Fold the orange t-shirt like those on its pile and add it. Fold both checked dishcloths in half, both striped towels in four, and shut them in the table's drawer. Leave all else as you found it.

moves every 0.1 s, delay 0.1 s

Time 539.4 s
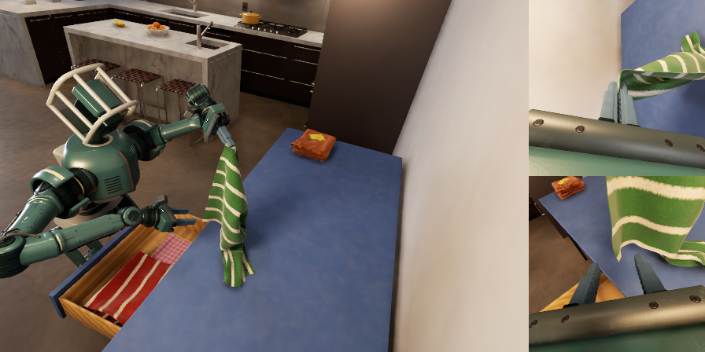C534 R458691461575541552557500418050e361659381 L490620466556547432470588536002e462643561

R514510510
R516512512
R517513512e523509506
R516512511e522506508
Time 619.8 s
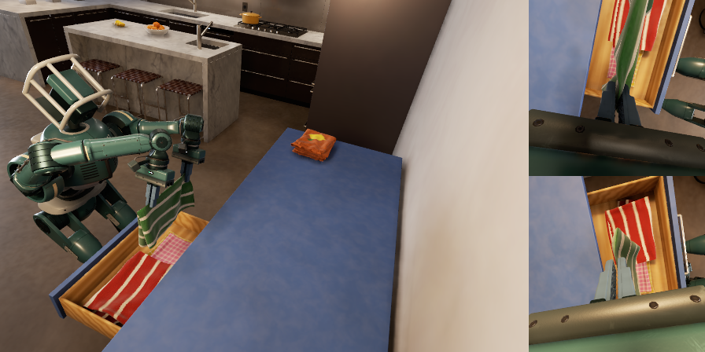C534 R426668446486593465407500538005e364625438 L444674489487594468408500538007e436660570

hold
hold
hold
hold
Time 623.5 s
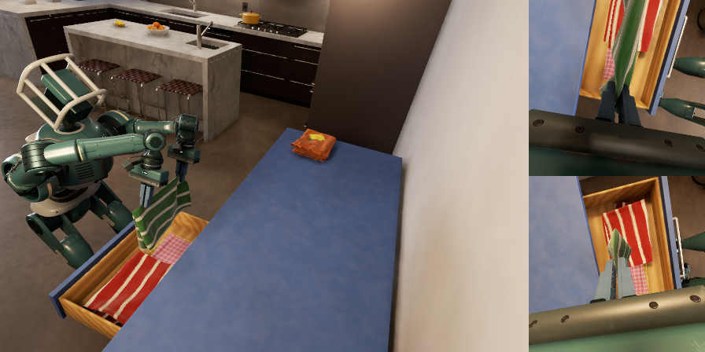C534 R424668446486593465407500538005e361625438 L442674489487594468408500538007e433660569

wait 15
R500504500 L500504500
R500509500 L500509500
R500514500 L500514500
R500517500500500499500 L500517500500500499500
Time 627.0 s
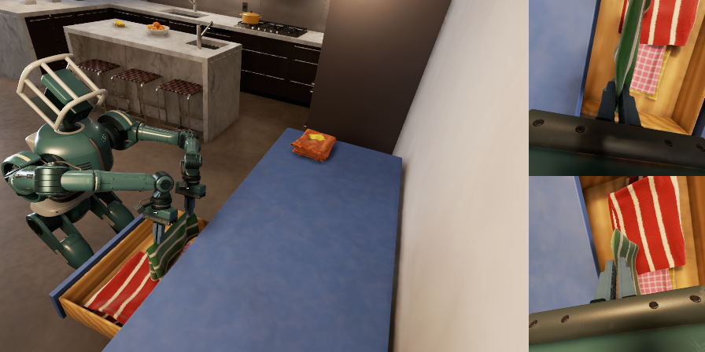C534 R432707442495592462408510538005e368639432 L450713485496593464408511538007e434680575

R511509496499500498500 L510509496499500498500
R508506497499500498500 L508506497
R504503499 L505503499500500499500
hold
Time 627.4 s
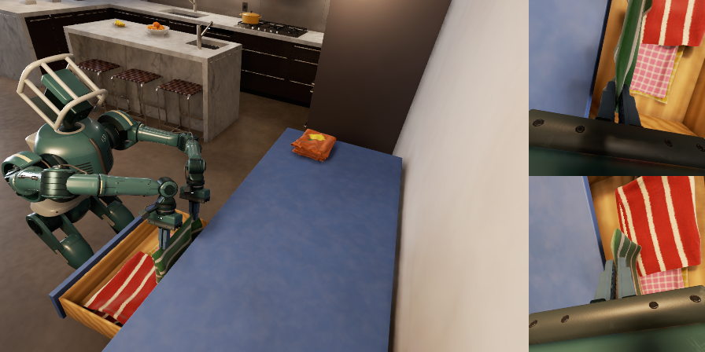C534 R437711440498592461408514538005e371642433 L455717483498593464408513538007e434682574

hold
hold
hold
L500499500
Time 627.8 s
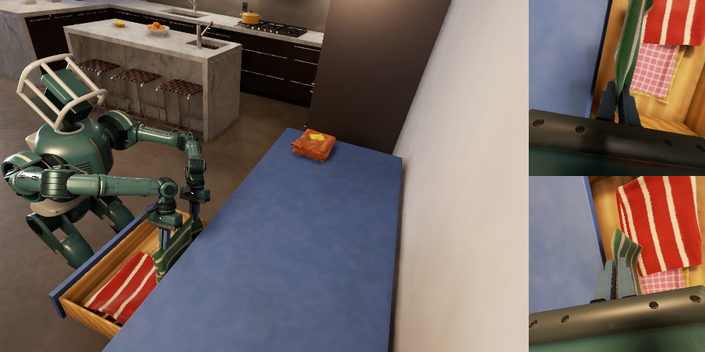C534 R437711440498592461408514538005e371642433 L455717483499593464408513538007e434682573

R501500500 L501499500
hold
hold
hold
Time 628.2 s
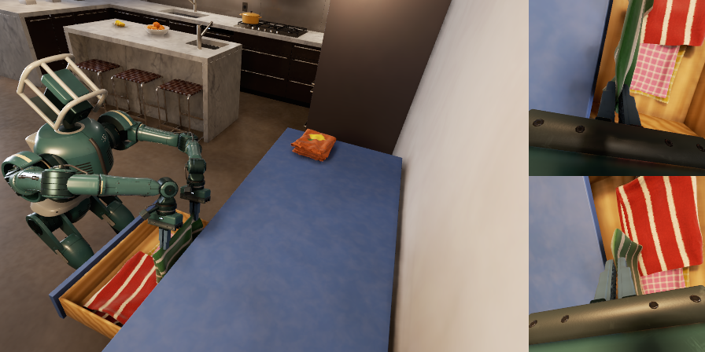C534 R437711440498592461408514538005e371642433 L455717483499593464408513538007e434682573

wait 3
R494502502500500501500 L493502502
R487505505 L487505505500500501500
R481508507501500502500 L481509507501500502500
R477512509501500502500e493495495 L477512508501500502500
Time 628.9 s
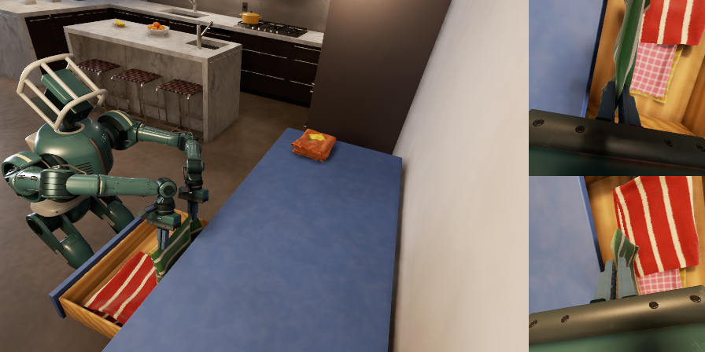C534 R434712441497592461408513538005e370641432 L452718484498593464408513538007e434683575

R474516510501500502500 L474517509501500502500
R474519510501500503500 L473520510501500503500
R475523509501500503500 L475523509501500503500
R476525509501500503500 L477525509501500503500
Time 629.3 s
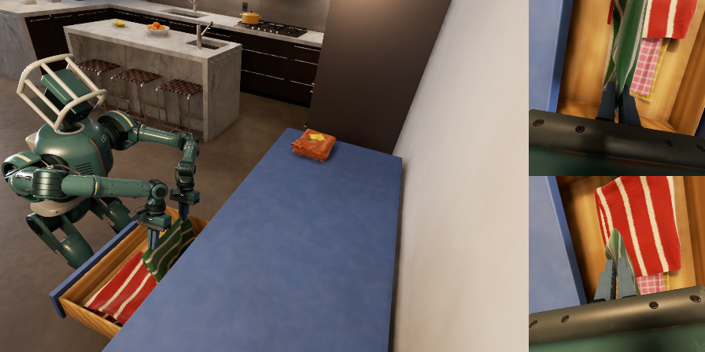C534 R424719445494592462408510538005e367640429 L441725489495594465408509538007e434687581

R477526509501500503500 L476526509501500503500
R477526509501500503500 L477526509501500503500
R478527508502501504500 L478527508501500504500
R480528507502501504500 L480528507501500504500
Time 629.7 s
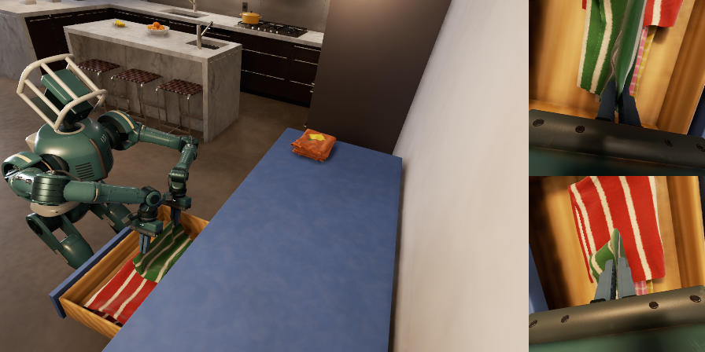C534 R413731450490593463407505538005e368644427 L431736493491594467408505538007e432694586

R483527507501500504500 L483528507502501504500
R486524506501500504500 L486525505502501504500
R489520504501500503500 L489519504501500503500
R493515503501500502500 L492514503500500502500
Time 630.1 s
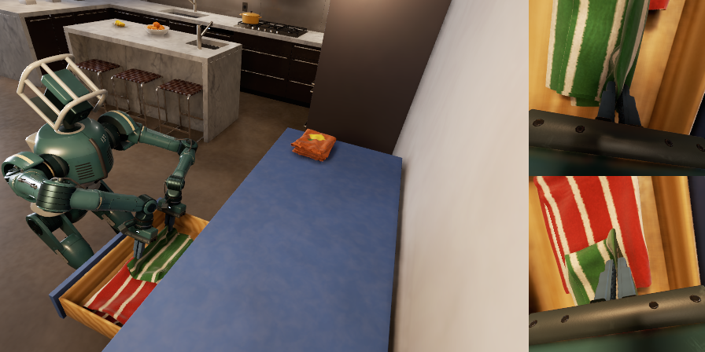C534 R406742453484593466408499538005e370650427 L424748496486594469408498538007e430700588

R496508502501500501500 L496508501500500501500
R499502500
L500500500
hold
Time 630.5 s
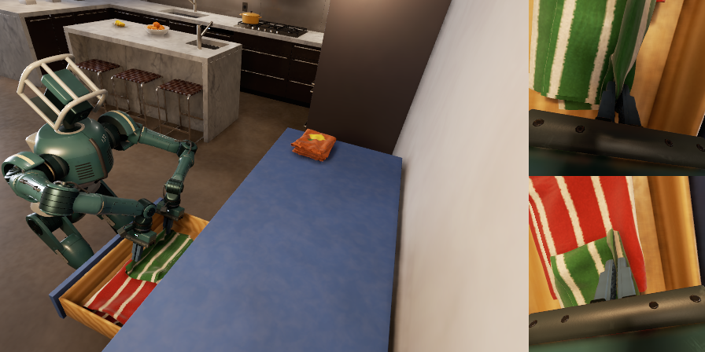C534 R404747454483593467408496538005e371652427 L422752497484594470408497538007e429702589

hold
R498500501500500501505 L498500501501500501503
R496500502501500502515 L496500501501500502513
R495500502501500502500 L496499501500500502500
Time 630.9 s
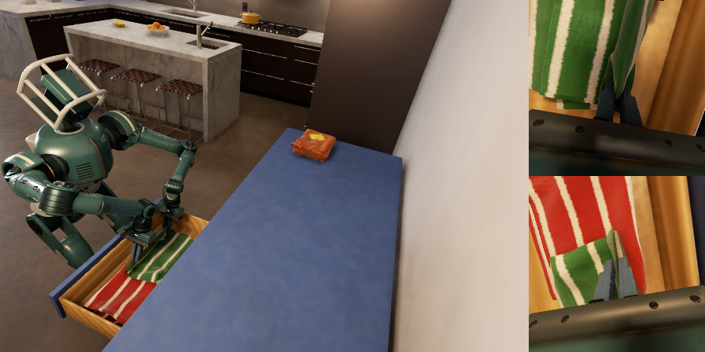C534 R403746454482593467408495538012e371652427 L421752497483594470408495538014e429702589

R496499501501500502514 L496499501500500502512
R496499502501500502500 L495500502501500502500
R496500502500500502500 L495500502501500502500
R497500501
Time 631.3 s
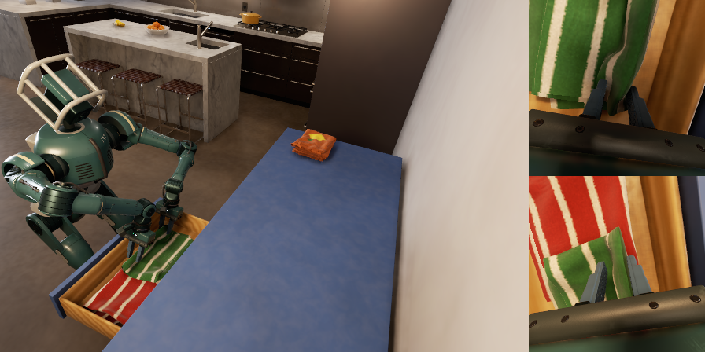C534 R401746455479593469408492538030e371652426 L419752498480594471408492538031e429702589

R498499500500500501500 L499499501500500501500
R496497501501500502500 L496496502501500502500
R492495503502500503500 L492493503502500503500
R490493504502500504500 L490491503502500504500
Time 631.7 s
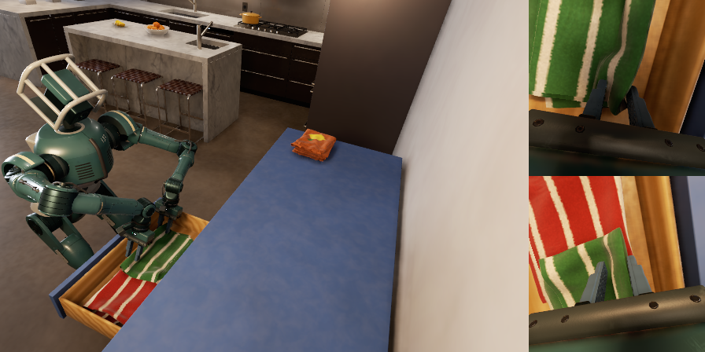C534 R400745455477592469408489538030e371652426 L417751499478594472408489538031e429702589

R490493504501500504500 L490490503501500504500
R491493503501500503500 L491489503501500503500
R491493503501500502500 L492487503501500502500
R491493503 L491486503
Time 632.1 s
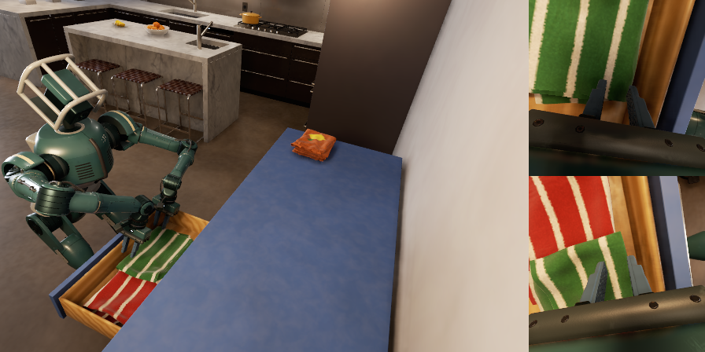C534 R395742457472592471409484538030e369651425 L413746500473593474409484538031e430701589

R492494503500500501500 L492488503500500501500
R495496502 L495493502
hold
hold
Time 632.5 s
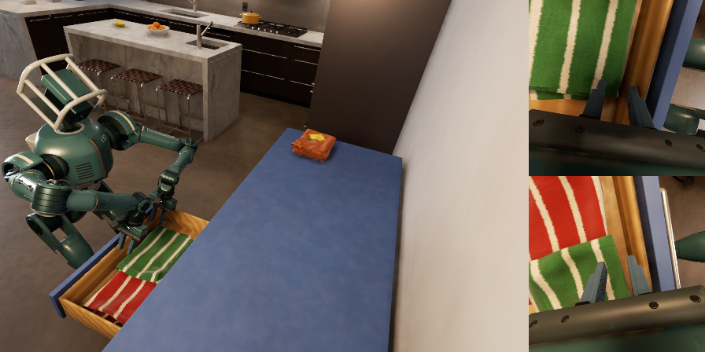C534 R393740458471591471409483538030e368649425 L410742501472593475409483538031e430699590

hold
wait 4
R502493500 L502492499
R505485499500500499500 L504483498500500499500
R507477497499500498500e493483501 L506476498499500498500
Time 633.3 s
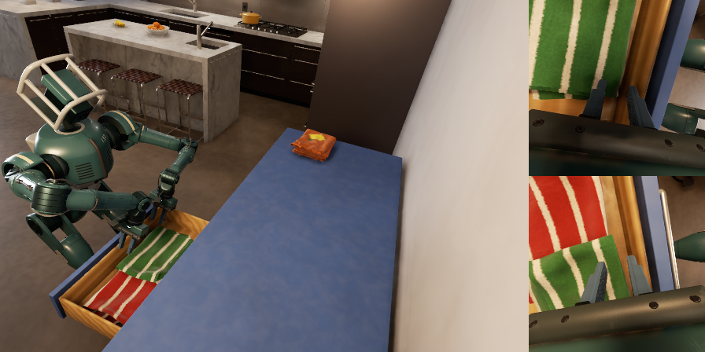C534 R393738458471591471409483538030e368649425 L411740501472593474409483538031e430698590

R509473496499500497500 L508471497499500498500
R512472496499500497500 L511469496499500497500
R513473495499500497500 L513470495499500496500
R515473494499500497500 L516472495499500496500
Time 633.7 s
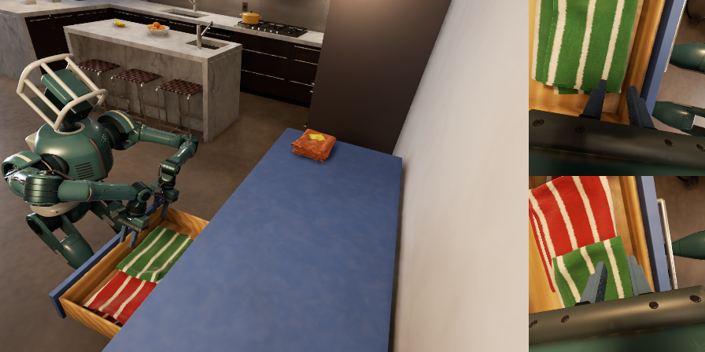C534 R398726456475592470408488538030e364642425 L415727499476593473408487538031e432692588

R516475494499500497500 L517473494499500497500
R515480495499500497500 L516479494499500498500
R512485495499500498500 L513484495499500498500
R506492497 L507492497
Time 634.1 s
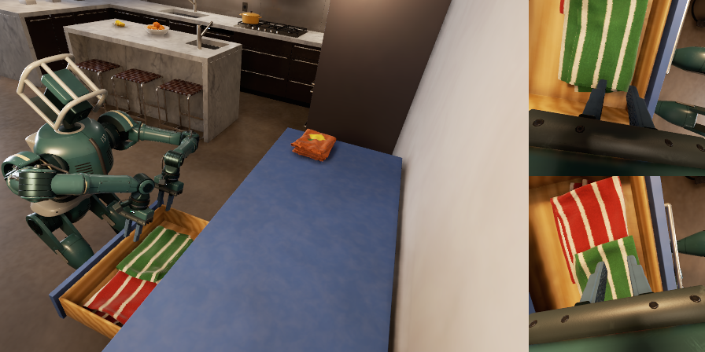C534 R404716454479593469408492538030e362638425 L422717497480594471408492538031e434686585

L502498499
hold
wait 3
R500501501
hold
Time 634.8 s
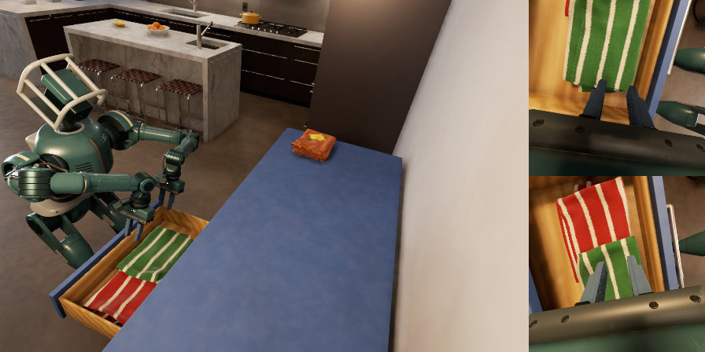C534 R405715453480593468408493538030e362637426 L423715496481594471408493538031e434685584

hold
hold
R499500499500497500500 L500500500501500499500
R498500499501495500500
R498500499501493500500 L501501500502500499500
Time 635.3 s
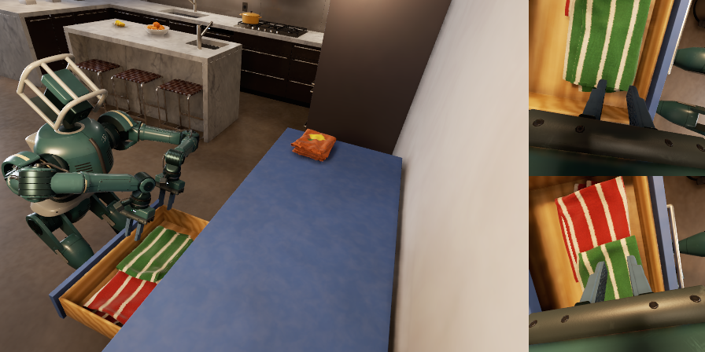C534 R405715453480593468407493537030e362637426 L423715496481594472408493538031e434685584

R498500500502492499500 L501502501502500499497
R497500500502491499500 L501502501502500499500
R496500499502490500500 L502501501503500499500
R495500499502489500500 L503502500503500498500
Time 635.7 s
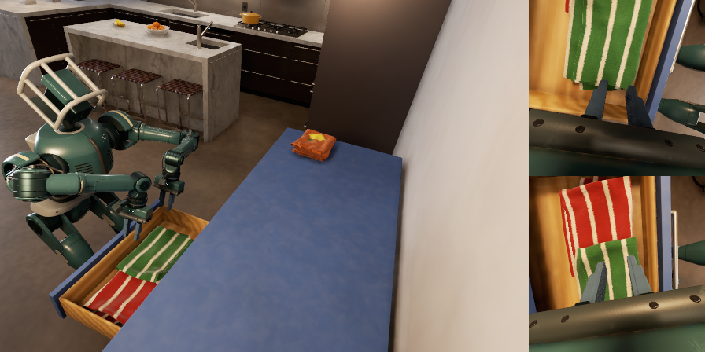C534 R404715453485594468403493525030e359637424 L423716497483595474408493538028e434684583

R496500498503488500500 L503503500503500498500
R495500499503486500500 L502503501504500498500
R495500499503485500500 L502504502504500498497
R495499499503484500500 L503504502504500498500
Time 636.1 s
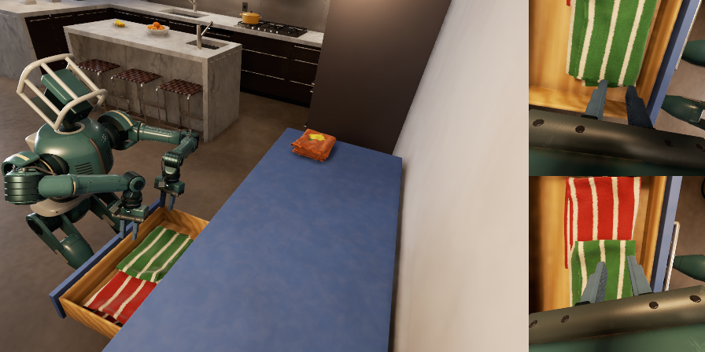C534 R402715452490595469400492506030e355637420 L424717497485597479408494538028e434683581

R495499499504483500503 L504505501504500498500
R494500499504483500500 L504506501505501497500
R494501499504482500500 L504506502505501497496
R494500500504482499500 L504506502505500497500
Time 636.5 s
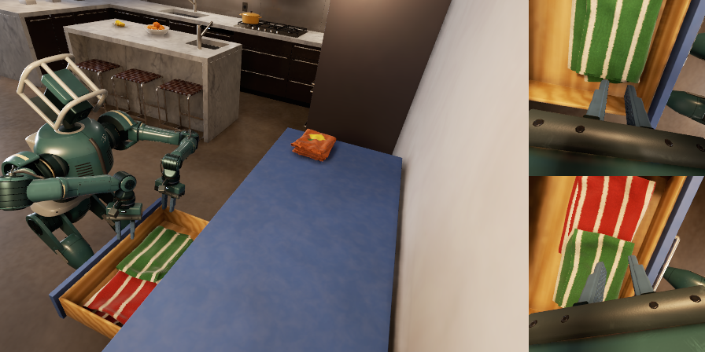C534 R399715452498596473402492480033e350639415 L426719497489598486408495538025e434682579

R495500501504482499500e486502491 L504507502505500498500
R495500501503482500500 L504507501505500498500
R495500501503482500500 L505507501505500497497
R495500501504482500500 L505508502505500497500
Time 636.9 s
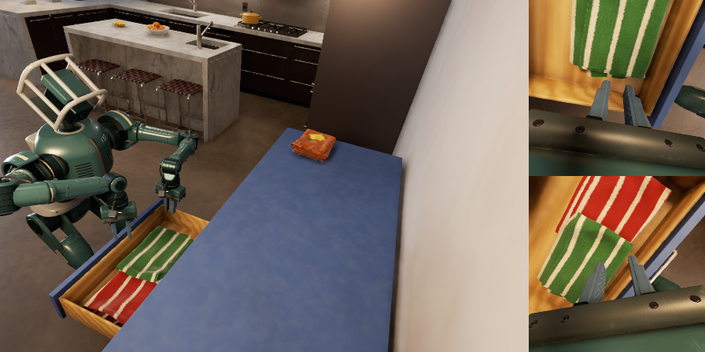C534 R397715452505598479412495453033e344640411 L428722498493599493407496538021e434681576

R495500501504482500500 L505508502505500497500
R496500502504482500500 L505508502505500497500
R496500503504482500503 L505508502504501498497
R496500503504482500500 L505508502504501498500
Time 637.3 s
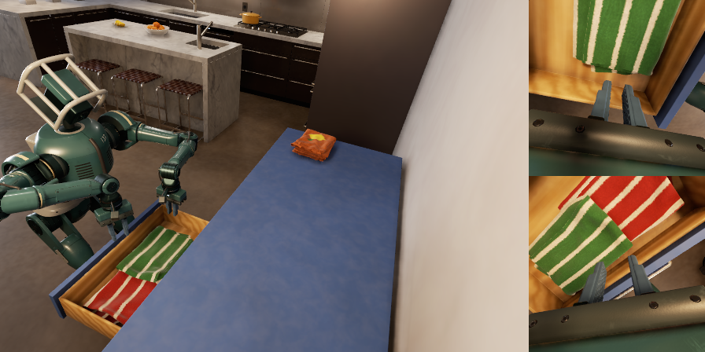C534 R395715453510599487428498430033e338643407 L430726499498600501407498537018e434681573

R496500503504482500500 L505509502505500497500
R496500503501482500500e494502497 L505509502505500497500
R497500503499481500500e498499500 L505509502505500498497
R497500503498481501500 L506509502505500498500
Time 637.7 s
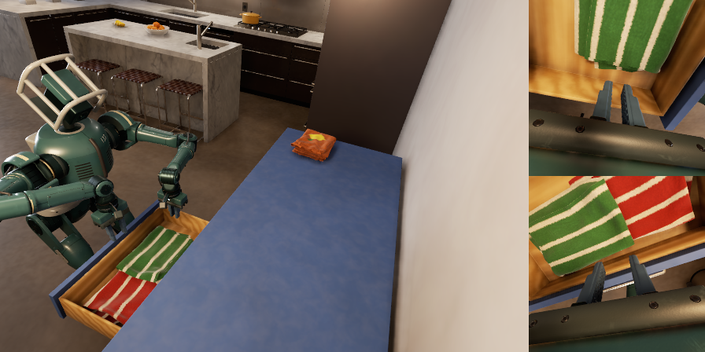C534 R393715454513599495450502413036e334646405 L432730499502600508408499538015e434681570

R497501502498482501500 L506509502505500497500
R497500502497482501500 L506509502504500497500
R497499502497482501500 L506510502504500497497
R497500503498482501500 L506511502504500497500
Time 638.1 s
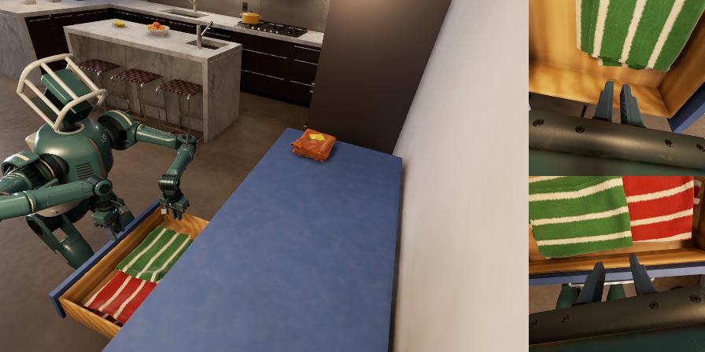C534 R392715456513599495477498403036e334646404 L435734500506599514407500538012e433682567

R496501502498482501500 L507511501503500496500
R496500502497482501500 L509512502502500496500
R497500502498482500500 L509513502502500496500
R498500503498481500500e499498500 L509514502502500496500
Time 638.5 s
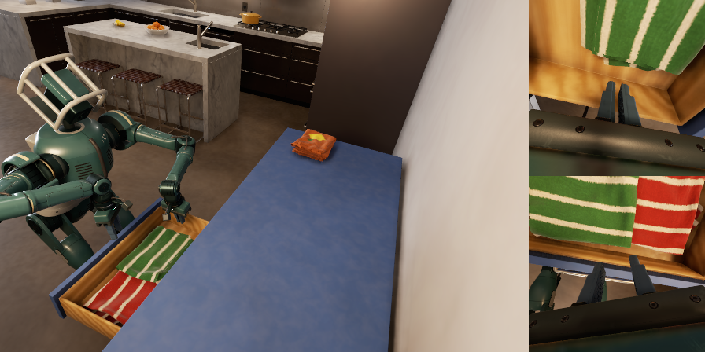C534 R390715457513599494505494400036e334647404 L438739501511597519407503538007e433683565

R498500502498481501500 L509514501502500496503
R497500502497482501500 L509514502502500497503
R497500502498483501500 L508514502502500497492
R498500502498484501500 L507513501502500496500
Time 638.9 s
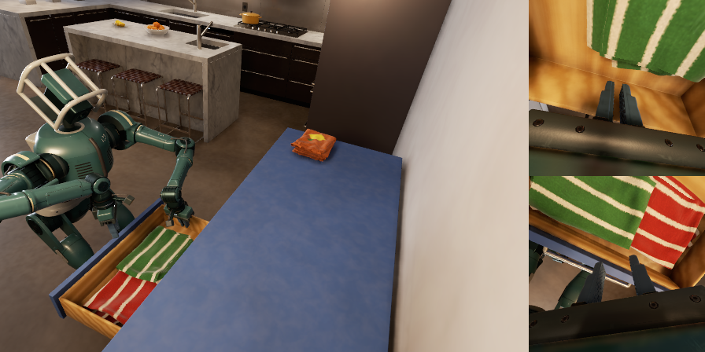C534 R389715458513599494533490406036e334647404 L442745502517596522408507538010e432685564

R498500502498486501500 L506513502502500496500
R498500502498487500500 L504512502501500497500
R498500501498487500500 L503510501501500498500
R499500501499488501500 L502509500
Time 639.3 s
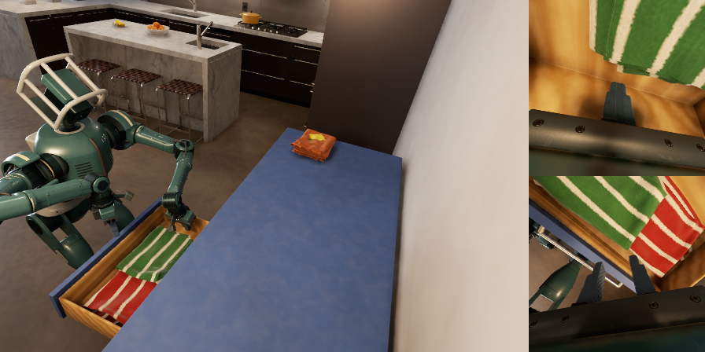C534 R388715459513599494554488416036e334648404 L445751502522594525408511538000e432687563

R499500501499490501500 L501509500501500499500
R499500501499491500500 L500508501
R499500501499492500500 L499507501
R499500501499493500500e500497502 L500506501
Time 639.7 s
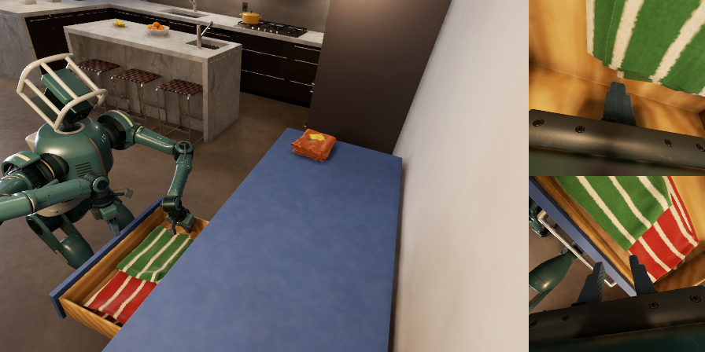C534 R388715459513599495567487427036e334648404 L445755502523594526408512538000e431689562

R499500501499494500500 L500505500
L500502500
hold
hold
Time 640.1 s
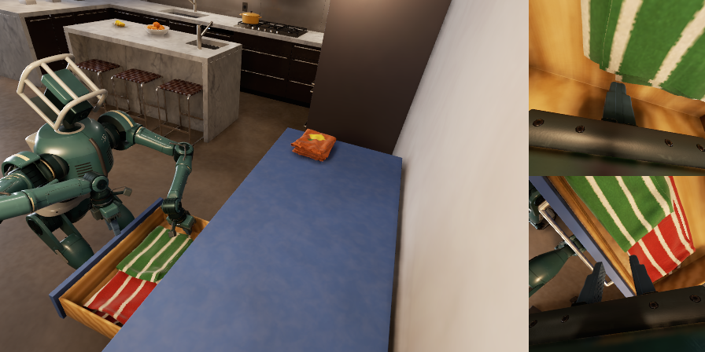C534 R387715460513599495573487433036e334647404 L445757502523594526408512538000e431690562

hold
L500502499
L499503499
L498504499
L498504498
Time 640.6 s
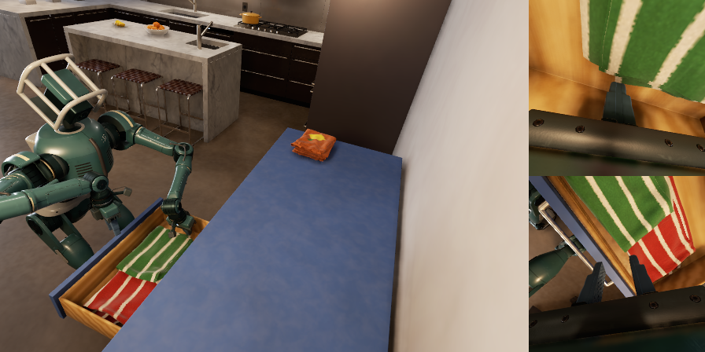C534 R387715460513599495573487433036e334647404 L445758502523594526408512538000e431690561

L499504498
L499503499
L499502499
hold
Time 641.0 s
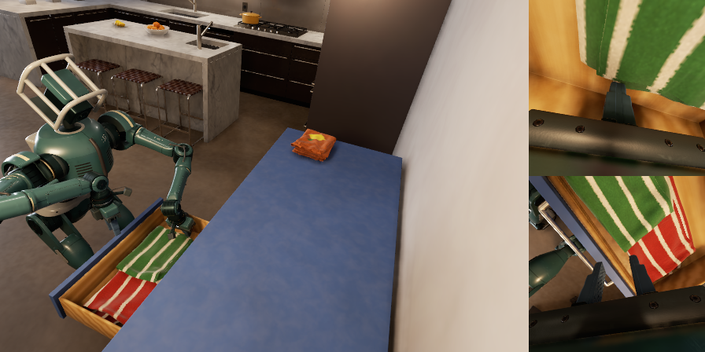C534 R387715460513599495573487433036e334647404 L445759502523594526408512538000e430691561

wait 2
L500501500
L500502500
L500502500
hold
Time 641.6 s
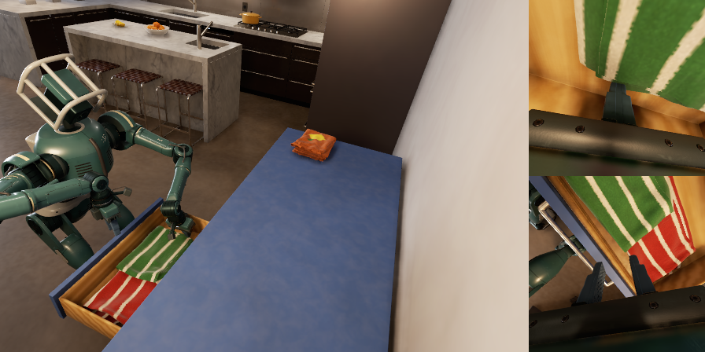C534 R387715460513599495573487433036e334647404 L445760501523594526408512538000e430691560

hold
hold
L500502501
L500504501
hold
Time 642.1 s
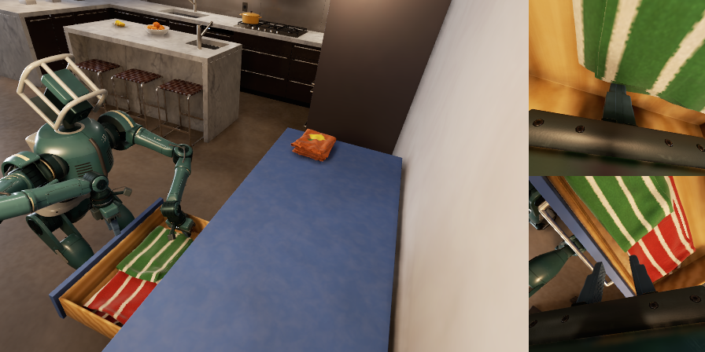C534 R387715460513599495573487433036e334647404 L445760502523594526408512538000e430692561

hold
L503503499
L507503498
L509503497
L509502496
